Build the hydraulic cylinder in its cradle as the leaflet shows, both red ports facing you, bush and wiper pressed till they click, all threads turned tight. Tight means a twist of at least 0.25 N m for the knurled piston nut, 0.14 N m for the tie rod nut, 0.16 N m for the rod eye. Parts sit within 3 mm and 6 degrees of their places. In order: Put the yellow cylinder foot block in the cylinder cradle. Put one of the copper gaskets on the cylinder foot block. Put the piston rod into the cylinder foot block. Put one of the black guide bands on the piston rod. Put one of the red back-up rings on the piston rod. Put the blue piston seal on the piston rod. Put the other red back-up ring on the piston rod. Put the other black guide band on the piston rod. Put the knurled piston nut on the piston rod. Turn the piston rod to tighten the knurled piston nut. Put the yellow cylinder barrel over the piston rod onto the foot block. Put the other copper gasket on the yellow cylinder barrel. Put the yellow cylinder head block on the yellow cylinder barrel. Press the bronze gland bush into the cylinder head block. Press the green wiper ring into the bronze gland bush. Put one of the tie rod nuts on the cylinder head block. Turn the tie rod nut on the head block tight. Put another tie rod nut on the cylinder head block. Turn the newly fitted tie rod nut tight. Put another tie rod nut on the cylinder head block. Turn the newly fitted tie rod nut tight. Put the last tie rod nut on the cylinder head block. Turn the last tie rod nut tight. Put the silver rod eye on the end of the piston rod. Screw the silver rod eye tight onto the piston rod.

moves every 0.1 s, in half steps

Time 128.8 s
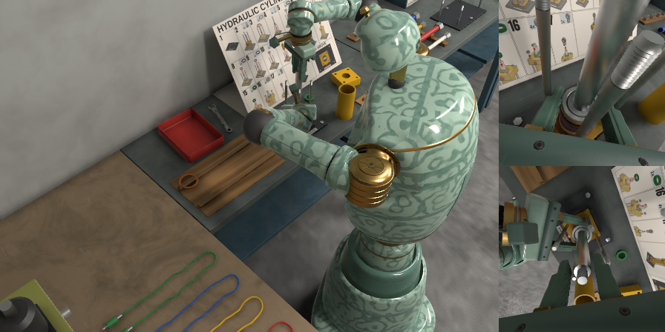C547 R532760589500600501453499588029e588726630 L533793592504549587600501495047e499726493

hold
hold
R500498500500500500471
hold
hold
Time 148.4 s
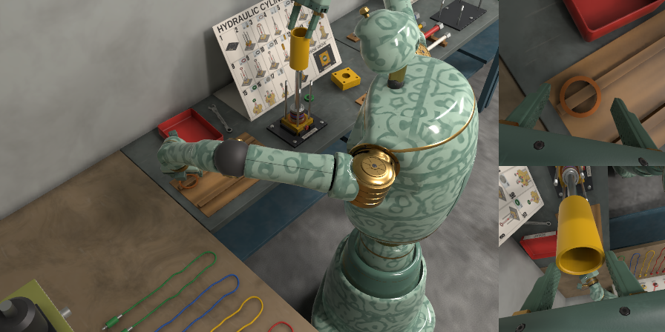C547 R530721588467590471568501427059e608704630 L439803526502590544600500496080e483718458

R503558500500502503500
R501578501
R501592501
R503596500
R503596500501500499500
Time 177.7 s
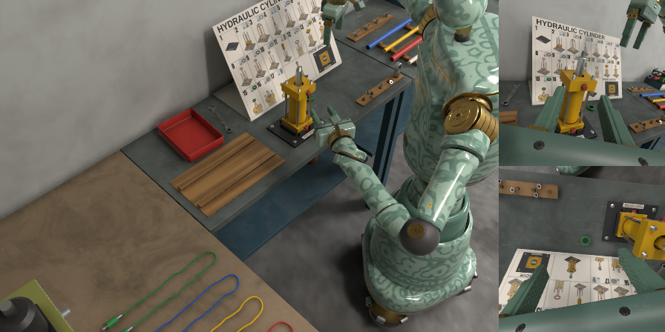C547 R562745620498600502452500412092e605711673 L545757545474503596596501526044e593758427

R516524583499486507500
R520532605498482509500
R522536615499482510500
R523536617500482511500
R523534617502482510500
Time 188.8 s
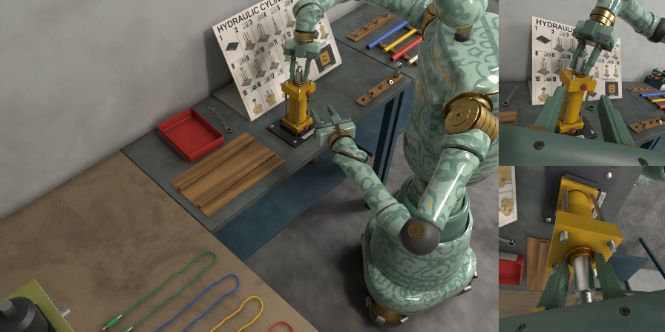C547 R532766588488592464595501470043e588722662 L545757545473503596596501526044e593758427

R500498500
hold
R501490499
R501470496
R500448494
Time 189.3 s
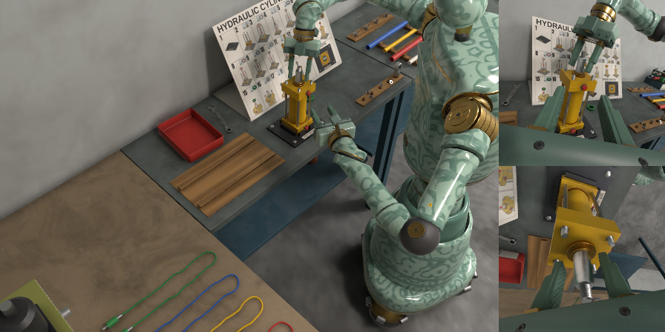C547 R532763588488592464595501470043e588721661 L545757545473503596596501526044e593758427

R500428492
R498428490
R500444492
R501466496
R501486499
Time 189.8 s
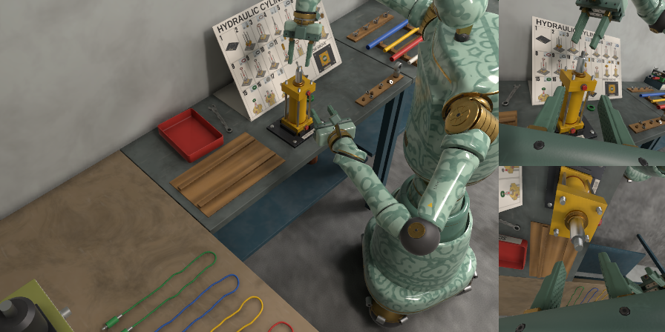C547 R531748586488592464595501470043e586713658 L545757545473503596596501527044e593759427

hold
hold
B501501499
B503505496
B507511492
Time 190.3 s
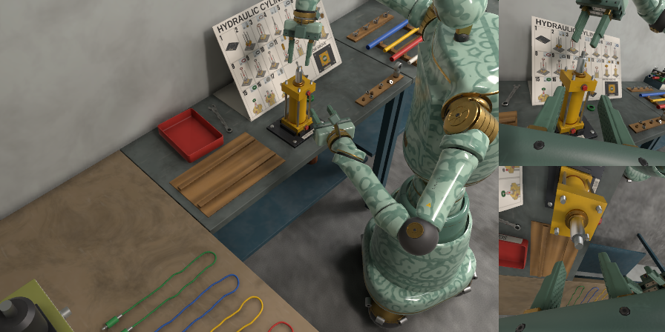C547 R531747586487592464595501469043e586713658 L544757545474503597597501526044e592758427

B511517488
B514522484
B517526481
B520530477
B523534474
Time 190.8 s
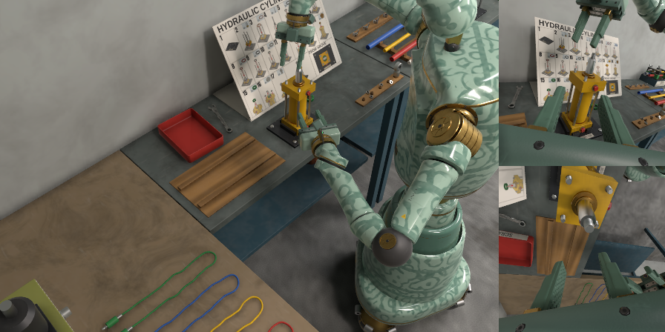C547 R523747582485592465593501462043e584713651 L534757540481503598598501519044e575758419

B525537472
B526539471
B526540471
B527541470
B527540470
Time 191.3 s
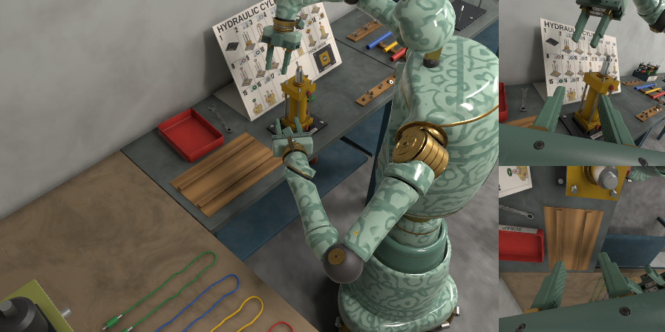C547 R511747577481592467588501452043e580713638 L517757534492503600600501508044e545759410

B526539471
B525537472
B523535474
B520531477
B518527480
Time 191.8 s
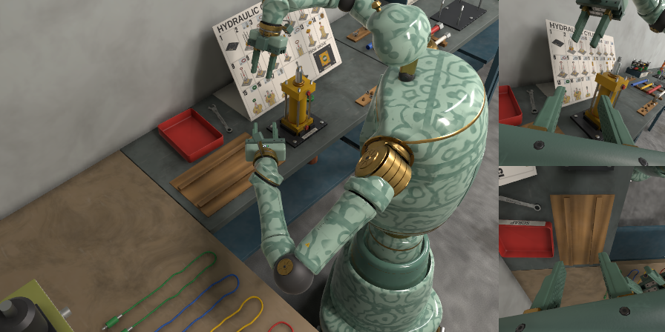C547 R500748573478592469583501444043e574713628 L501757530502503600600501498044e516759404

B515523483
B511518487
B508512491
B504506495
hold
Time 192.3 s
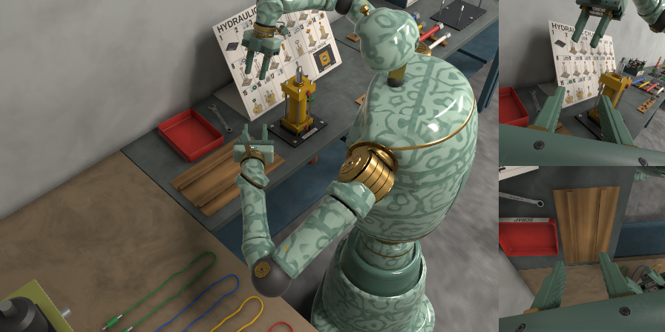C547 R496748573477592470581501441043e572713623 L496757529506503600600501494044e503759402

hold
hold
hold
hold
hold
hold
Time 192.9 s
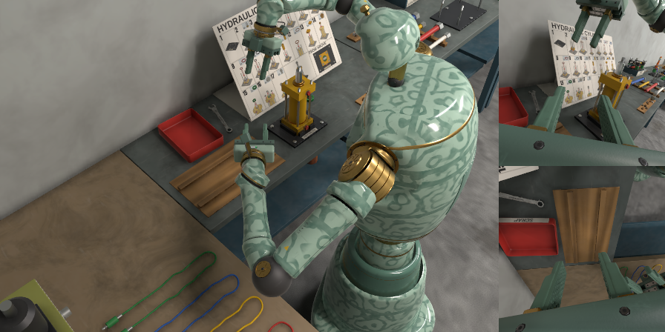C547 R496748573477592470581501441043e572713623 L496757529506503600600501494044e504759402

R511512518501508496500
R520526540500516492500
R532540565501526487500
R540552583502534483500
R545558593502538483500
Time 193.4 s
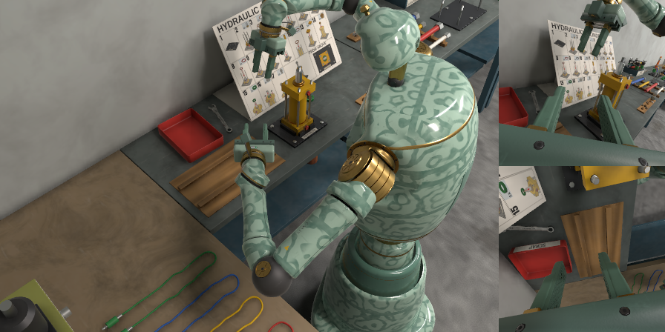C547 R503756586480595475568495427043e580716628 L496757529506503600600501494044e504759402

R546560594502540483500
R546560594503540481500
R546560592505540483500
R549564589506540484500
R553566581506540484508
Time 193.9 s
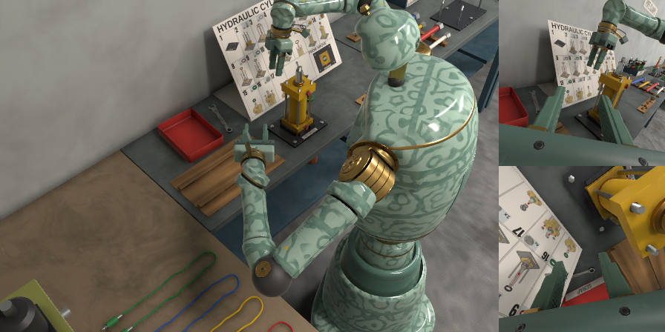C547 R515773612487598484535489407043e594722633 L496757529506503600600501494044e504759402

R561574570506542484500
R565580557508544486500
R570584542509542487500
R575586531509542490500
R575586522509540490500
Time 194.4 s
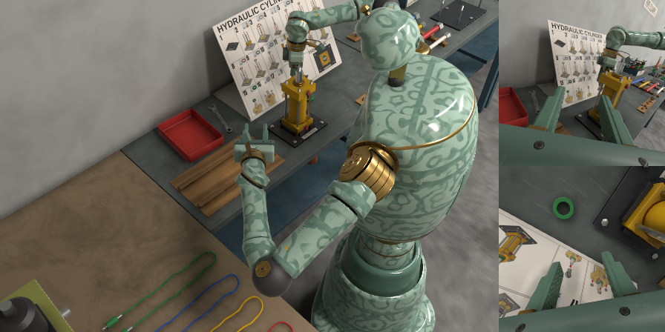C547 R533796626495600494494494400051e608729634 L496757529506503600600501494044e504759402

R570580518508538491500
R554562515507530493500
R537542510505520494500
R519520503
hold
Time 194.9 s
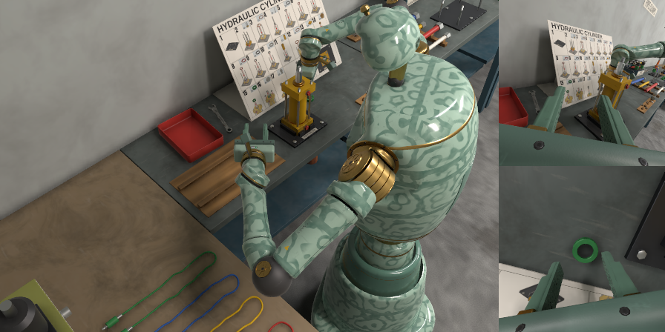C547 R546810630500600500471500404051e615732633 L496757529506503600600501494044e504759402

hold
R500498500
R501502499
R505516491
R506532484501500501500
R505532488
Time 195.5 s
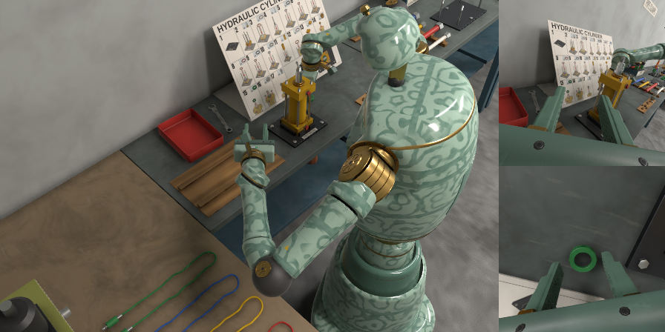C547 R547815627500600500471500404051e615733633 L496757529506503600600501494044e504759402

R503524497
R500512500
hold
hold
R501498499500500500460
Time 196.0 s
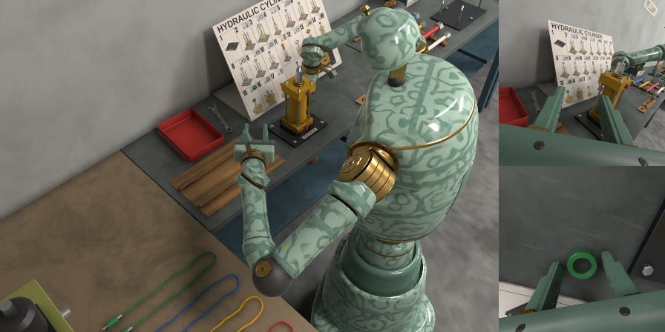C547 R547817627500600500471500404049e614734633 L496757529506503600600501494044e504759402

R500500500500500500460
R500500500500500500464
hold
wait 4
R501476499
R501448499
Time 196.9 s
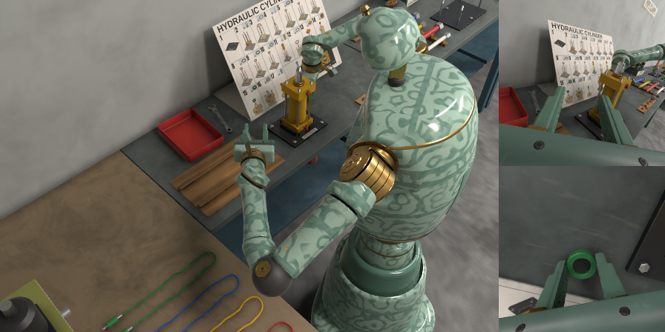C547 R547814627500600501471500404036e615734633 L496757529506503600600501494044e504759402

R498418490
R494396480e507468501
R490386472e499466501
R489384468
R487388464
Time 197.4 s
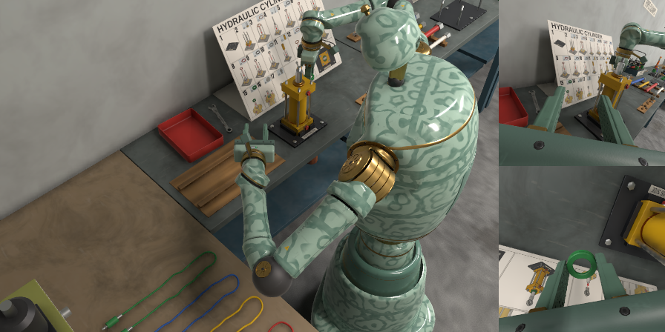C547 R545785621499600501471501404036e617726634 L496757529506503600600501494044e504759402

R484390458500500500500
R482392451
R481394444
R479396440
R476404437
